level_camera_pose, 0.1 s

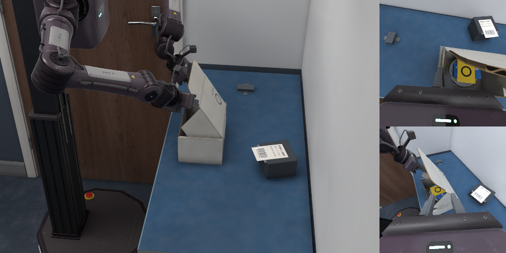R -5 1057 1563, 40 59 70, 89 -8 -45, 40. L 28 1172 1814, 60 79 -6, -7 -2 -100, 2. Base. Camera 1351, 0 60 80, 100 0 0
R499764641540559570589492455040 L507793704560579494493498400002 B500500500

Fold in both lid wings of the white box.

R499764641539551577592485464040 L507793704560580493492497400004
